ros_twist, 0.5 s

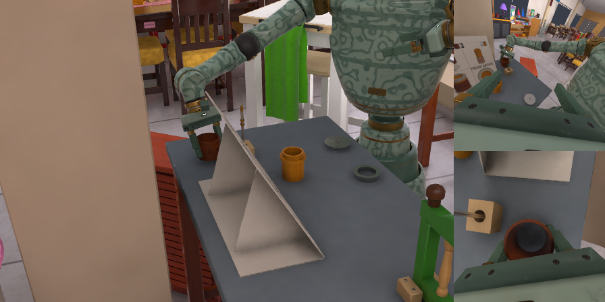R 636 -357 32, 17 37 -91, 91 -42 0, 69. L 501 128 362, -10 -94 -31, -99 10 4, 110. Base. Camera 1813 429 751, -76 -47 -46, -50 86 -6

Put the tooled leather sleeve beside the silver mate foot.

right_twist: {linear: {x: -0.174, y: 0.072, z: 0.125}, angular: {x: 0.01, y: 0.01, z: 0.21}}
right_gripper: {position: 0.054}
left_twist: {linear: {x: 0.000, y: 0.000, z: 0.000}, angular: {x: 0.00, y: 0.00, z: 0.00}}
left_gripper: {position: 0.110}
cmd_vel: {linear: {x: 0.000, y: 0.000}, angular: {z: 0.000}}
